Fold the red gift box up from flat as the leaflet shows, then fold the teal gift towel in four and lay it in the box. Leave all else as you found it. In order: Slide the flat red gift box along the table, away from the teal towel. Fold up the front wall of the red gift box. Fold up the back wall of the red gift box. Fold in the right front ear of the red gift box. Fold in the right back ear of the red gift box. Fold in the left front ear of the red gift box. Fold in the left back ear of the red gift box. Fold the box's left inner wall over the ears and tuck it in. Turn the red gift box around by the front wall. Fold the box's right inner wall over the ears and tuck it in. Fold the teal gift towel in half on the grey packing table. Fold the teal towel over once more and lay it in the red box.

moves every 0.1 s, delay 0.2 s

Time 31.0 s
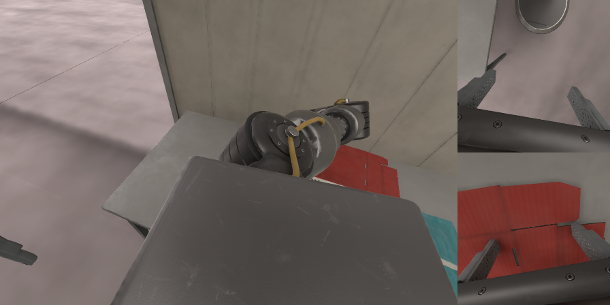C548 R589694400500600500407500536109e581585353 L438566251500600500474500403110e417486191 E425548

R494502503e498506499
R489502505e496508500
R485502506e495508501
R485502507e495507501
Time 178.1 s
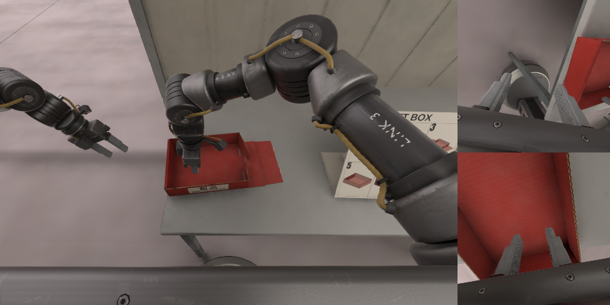C555 R473644330497600500507501400036e528545323 L406641347542591500591458499066e360550293 E500555

R497523485500499499500e492522498
R500532497e496532500
R501532500e498530499
R501521501e498518499
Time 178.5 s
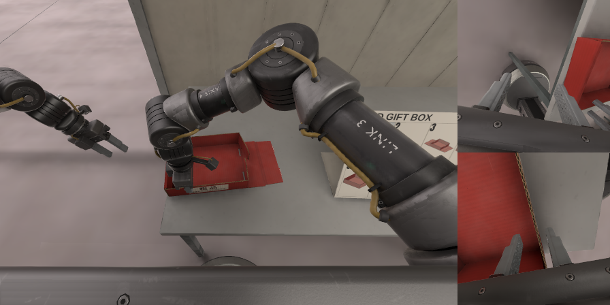C555 R470648319500600500510500401036e524549321 L406641347542591500591458499066e360550293 E500555

R500509500e499507499
Re500502500
R500500499500500500464
hold
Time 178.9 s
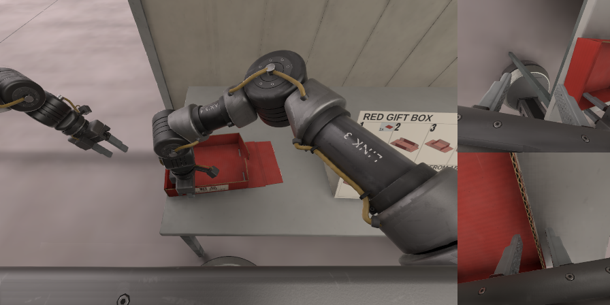C555 R470657319500600500510500401036e523557320 L406641347542591500591458499066e360550292 E500555

hold
hold
hold
hold
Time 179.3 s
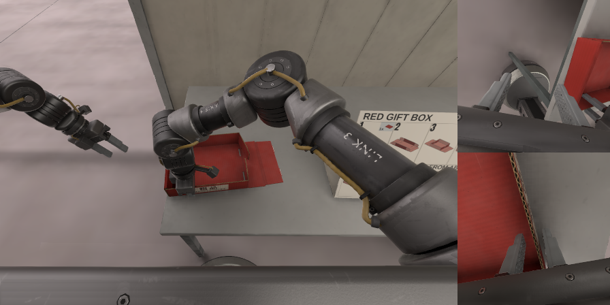C555 R470657319500600500510500400013e523557320 L406641347542591500591458499066e360550292 E500555

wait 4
R500499499
hold
hold
hold
R503500507500507500500
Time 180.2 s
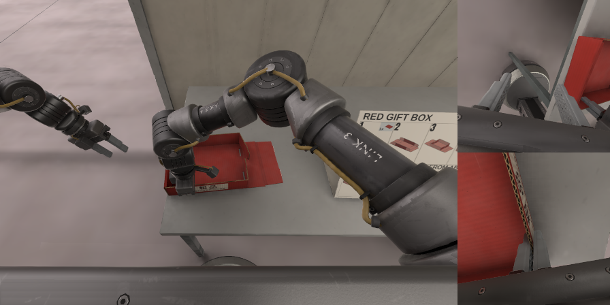C555 R470657319500600500510500401002e523557320 L406641347542591500591458499066e360550292 E500555

R506499514500515500500
R508499519500520500500
R507499519500521500500
R507500518501520500500
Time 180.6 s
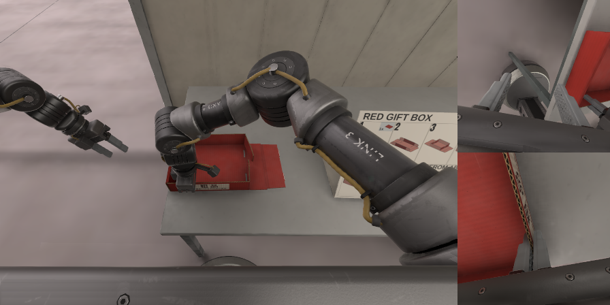C555 R472656323500600500495500400002e525558321 L406641347542591500591458499066e360550292 E500555

R507500519501521500500
R507500518500520500500
R507500518500520500500
R506500518500520500500
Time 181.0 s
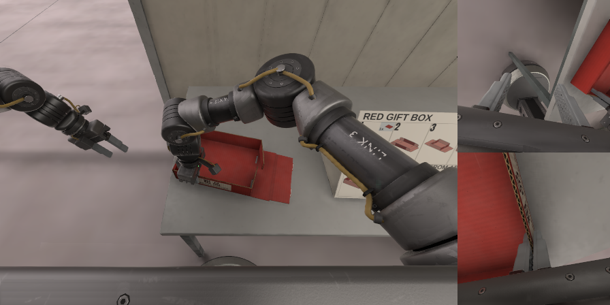C555 R474656329500600500471500404002e527559322 L406641347542591500591458499066e360550292 E500555

R507500517500520500500
R507500517500520500500
R507500517500520500500
R507499516500520500500
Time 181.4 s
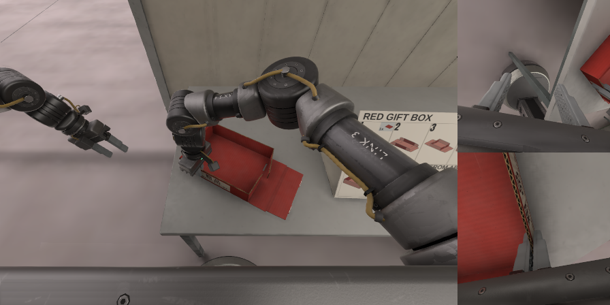C555 R477656336500600500444500417002e530561323 L406641347542591500591458499066e360550292 E500555

R507499516500521500500
R507500515500521500500
R507500515500520500500
R507500514500520500500
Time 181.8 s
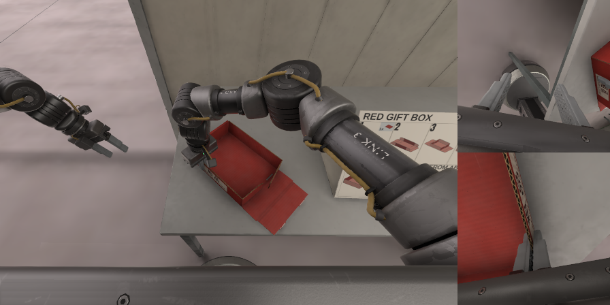C555 R479656343500600500423500436002e532563324 L406641347542591500591458499066e360550292 E500555

R507500514500520500500
R507500514500520500500
R507500513500520500500
R506500512500520500500
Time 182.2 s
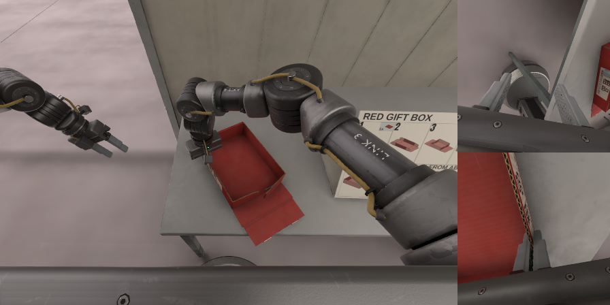C555 R482656348500600500409500458002e533565324 L406641347542591500591458499066e360550292 E500555

R506500512500520500500
R506500511500520500500
R507500511500521500500e498497501
R507499510500521500500
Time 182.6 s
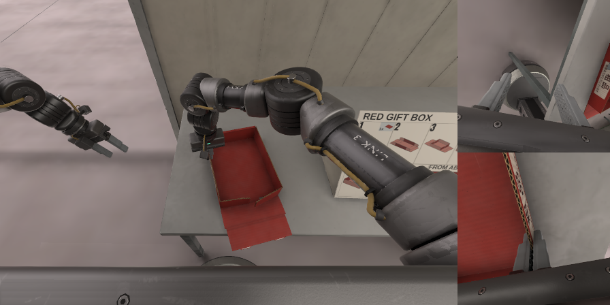C555 R484656352500600500402500480002e533566324 L406641347542591500591458499066e360550292 E500555

R507499510500520500500
R507500509500520500500
R507500508500520500500
R506499508500520500500e501498500
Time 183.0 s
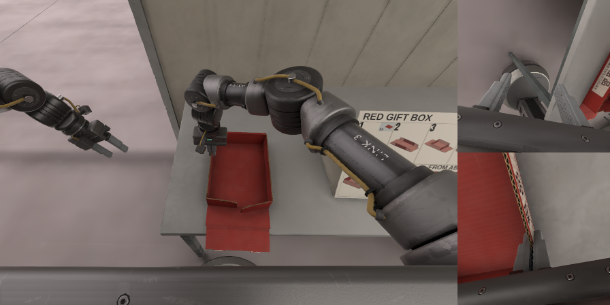C555 R487657357500600500401500511002e533566324 L406641347542591500591458499066e360550292 E500555

R507499507500520500500e500498502
R507499507500520500500
R507500506500520500500
R507500506500520500500
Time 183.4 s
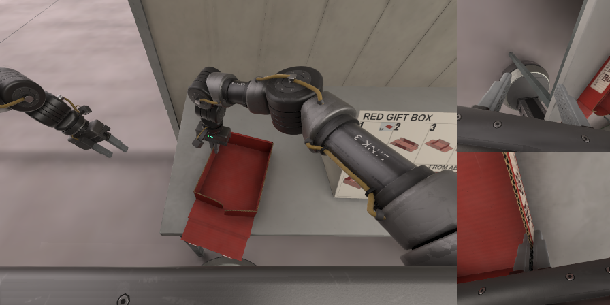C555 R489656359500600500406500534002e533565324 L406641347542591500591458499066e360550292 E500555

R507500506500520500500e502499501
R507500505500520500500e502498502
R507499505500520500500e504499501
R507500504500520500500e504500501
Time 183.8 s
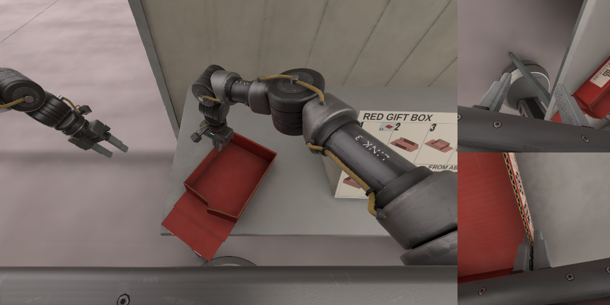C555 R492656362500600500421500561002e534566324 L406641347542591500591458499066e360550292 E500555

R507500504500520500500e503498502
R507500503499520500500
R506499503500520500500
R507499502500520500500
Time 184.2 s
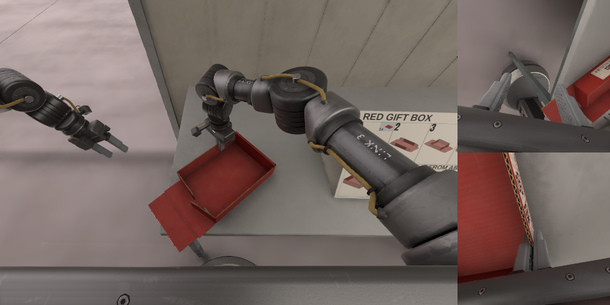C555 R494656363500600500440500580002e536566325 L406641347542591500591458499066e360550292 E500555

R507500502500520500500e506498502
R508500502499520500500
R506499502500520500500
R506500502500520500500
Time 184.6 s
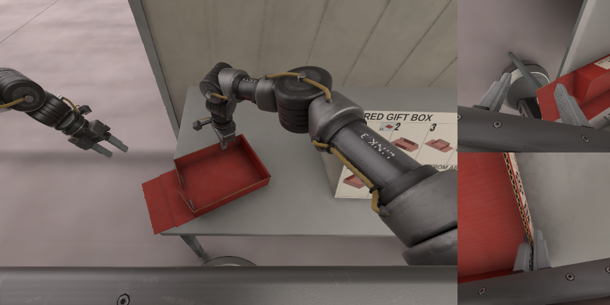C555 R496656364500600500460500592002e538566325 L406641347542591500591458499066e359550292 E500555

R506500501500520500500e506498502
R507500502500520500500e506497502
R506499502500519501500e508497503
R505499501500512501500e507499503
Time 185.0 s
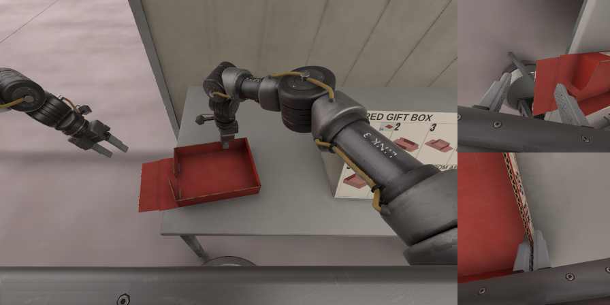C555 R499656365501600500490500599002e540566326 L406641347542591500591458499066e360550292 E500555

R502500500
R500500499500501500500
hold
hold
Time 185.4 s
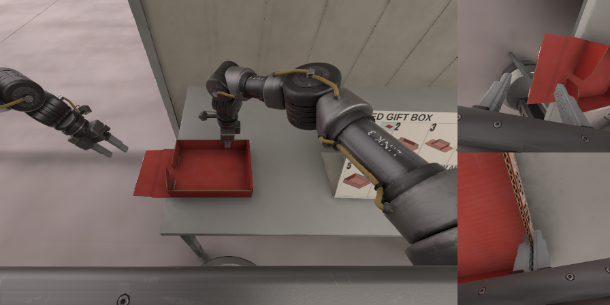C555 R500656365500600500500500600002e542565327 L406641347542591500591458499066e359550292 E500555

hold
R500499500500500500513 L501505498
R500498500500500500528 L500510497500500499500
L500514496
R500494500500500500531 L500514497500500498500
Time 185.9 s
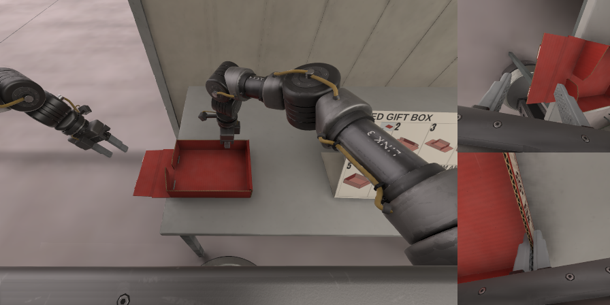C555 R500656365500600500501500600002e541565327 L406641346542591500591458499066e359550292 E500555

R500476499e506478504 L500515496500500498500
R499459496500500501512e513460506 L500514496500500498500
R499464485500500504500e528464508 L500514496
R498483471499500508510 L500514496500499498500
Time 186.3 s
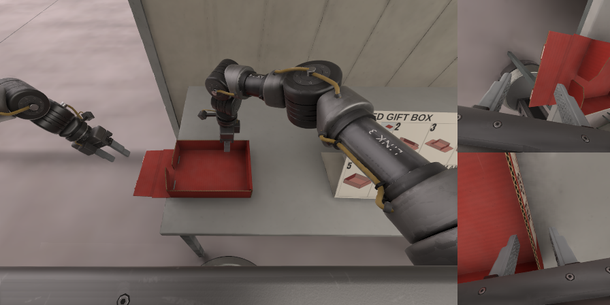C555 R500651365500600500501500600052e544558328 L406648345545589500589455499066e359554292 E500555

R497497464499500510500 L501514496
R496501464500500511503 L501513497500500498500
R495509467500500511500 L501514497
R494517470500500510504 L499515496500500498500
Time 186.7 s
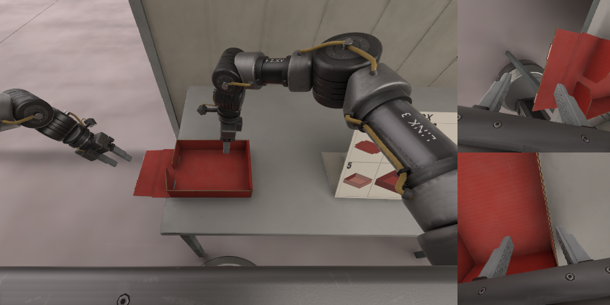C555 R499644357492600500501500600065e555554330 L406652344547589500589453500066e359557292 E500555

R494523473499500509500 L499514496
R494525476499500509500 L500514496e501506500
R497529484 L500514496500500499500e502504501
R499532492500500503500 L501513497500500498500
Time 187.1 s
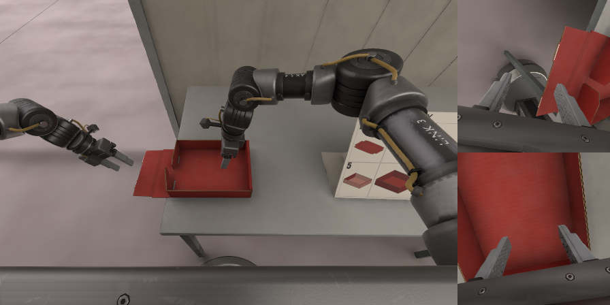C555 R497650344478598500501500600072e569564330 L406658342549587500587451500066e360561292 E500555

R500527498 L500509498
R500518500
R500511501
R500510500
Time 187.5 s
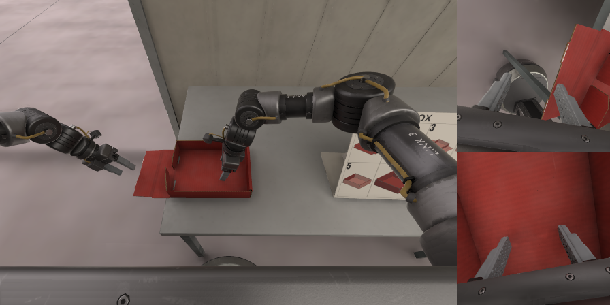C555 R496661341474597500501500600072e569572328 L406663341550587499587450500066e360563292 E500555

hold
hold
hold
L501513502
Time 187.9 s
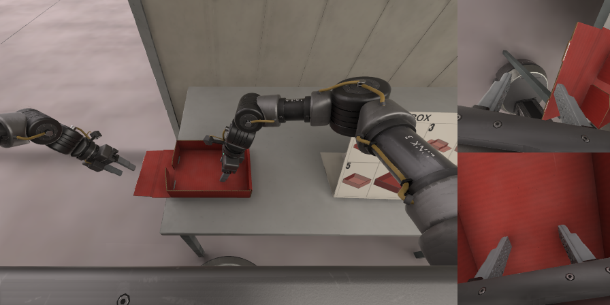C555 R496663342474597500501500600072e569573329 L406663341550587500587450500066e360563293 E500555

R501509500 L504523502
L506529502500500500500
L507524502
L509514501
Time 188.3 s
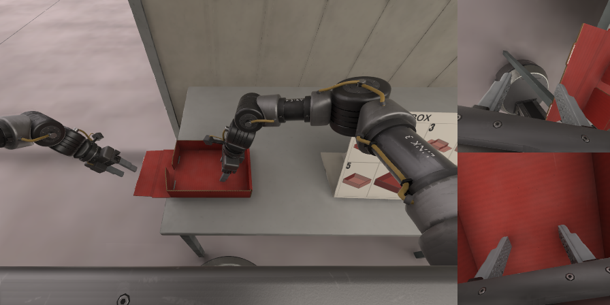C555 R496662341474597500501500600072e569573329 L407668342550587500587450500066e362567295 E500555

L510504501
L508494501
L503489501
L502482501
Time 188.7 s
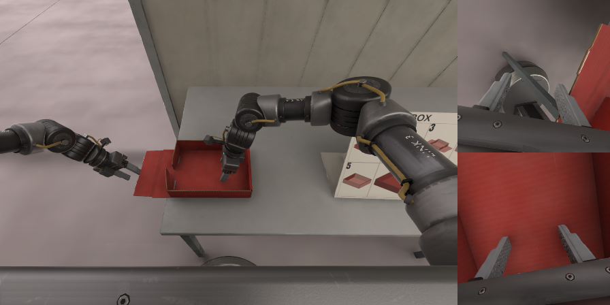C555 R496662341474597500501500600072e569573329 L410673342550587500587450500066e364569296 E500555

L504477501
L508472501
L512470501
L516468501
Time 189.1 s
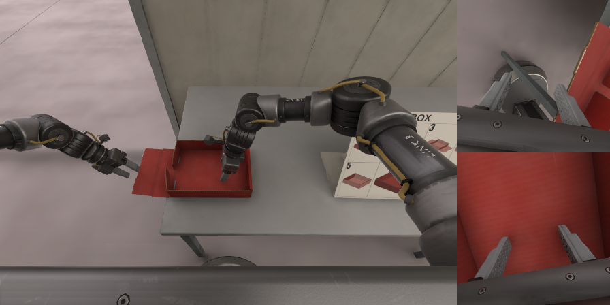C555 R496662341474597500501500600072e569573329 L411666342550587500587450500066e361564294 E500555

L521468501
L527468501
L532469501e503485506
L536472502e506487511
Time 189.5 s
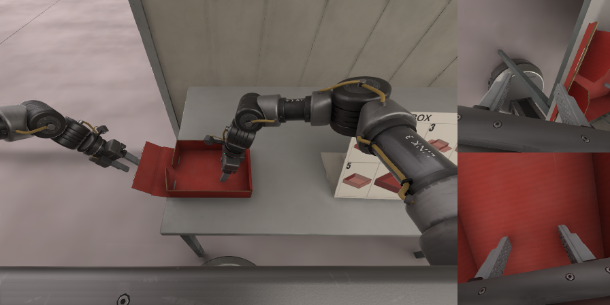C555 R496662341474597500501500600072e569573329 L418653342550587500587450500066e360559293 E500555

L538475502e509488511
L540482501
L541488501
L539497500
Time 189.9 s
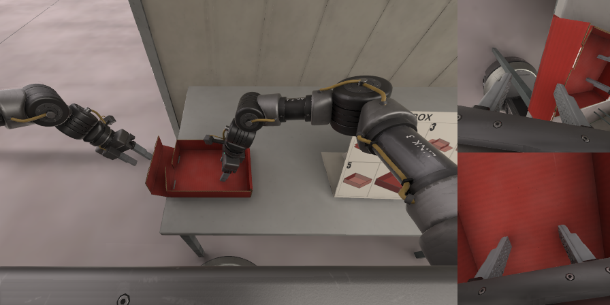C555 R496662341474597500501500600072e569573329 L431643342550587500587450500066e363554298 E500555

L535500502
L529504501500500502500
L523506502500500503500
L517509501500500503500
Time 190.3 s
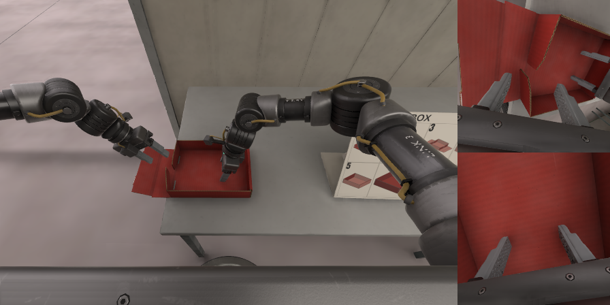C555 R496663341474597500501500600072e569573329 L445641341550587500587450500066e369556304 E500555

L513511501
L508508501
L503504501
hold
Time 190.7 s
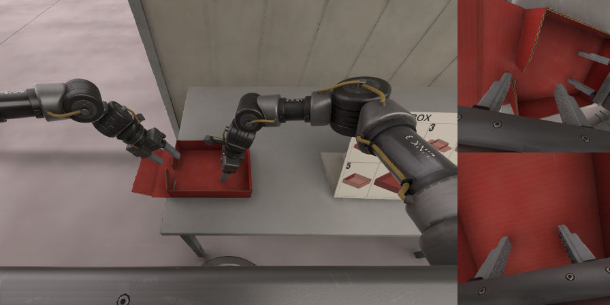C555 R496663341474597500501500600072e569573329 L452645341547588500588453500066e374558308 E500555

hold
L494500494500500507483
L488500488500500514467e508484508
Re499506499 L484498484500500518500e512479511
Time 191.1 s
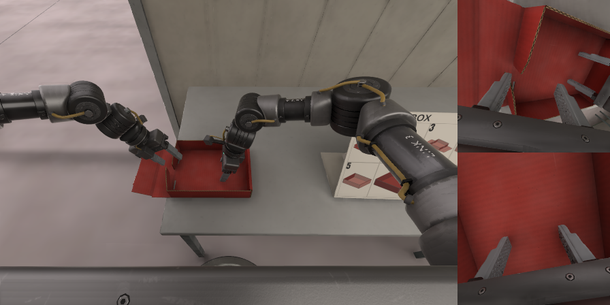C555 R496663341474597500501500600072e569573329 L452645341545589500589455500066e374557309 E500555

L483498484499500518462
L483498483499500519500
L483499483499500519475
L484498484500500519500
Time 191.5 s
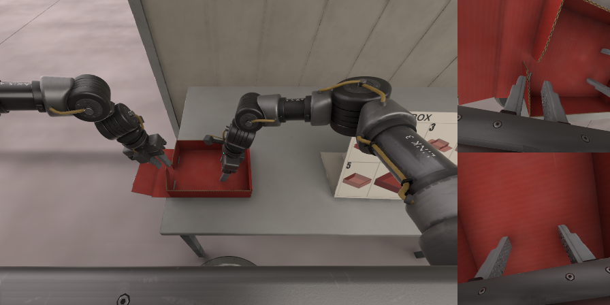C555 R496662341474597500501500600072e569573329 L445644334523597500597477500016e379550313 E500555

L484500485500500518500
L489516490500501512500
L495534496
L498547500499500501500
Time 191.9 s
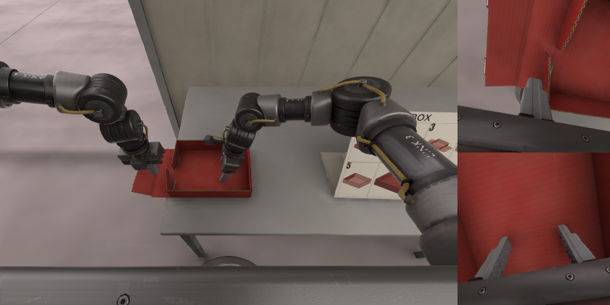C555 R496662341474596500501500600072e569573329 L440644328501600501600499500000e387546318 E500555

L501546503e510530505
L510531508
L520513513
L529502514
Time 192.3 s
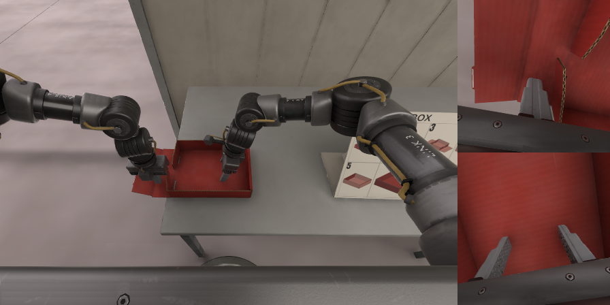C555 R496662341474597500501500600072e570573329 L440660328500600500600500500000e389556319 E500555

L533500511
L536501504
L536501497
L532500490
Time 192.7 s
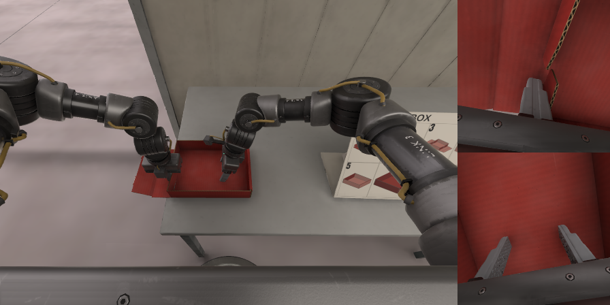C555 R496663341474597500501500600072e569573329 L452661332500600500600500500000e402559325 E500555

L528500486
L522501484
L516501484
L511501486
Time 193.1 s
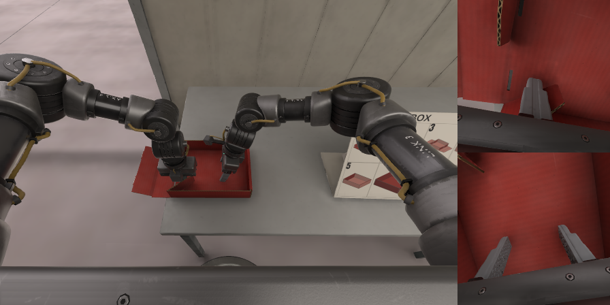C555 R496663341474597500501500600072e569573329 L463661327500600500600500500000e411561328 E500555

L508500488
L505500493
hold
hold
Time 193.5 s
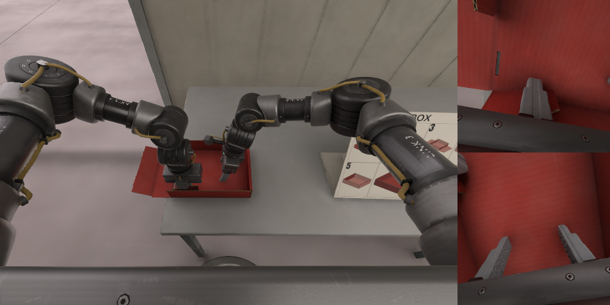C555 R496663341474597500501500600072e569573329 L467661323500600500600500500000e414562328 E500555

L499501501
hold
L496501506
L491501515
L483501523e486494497
L475501525e479492495
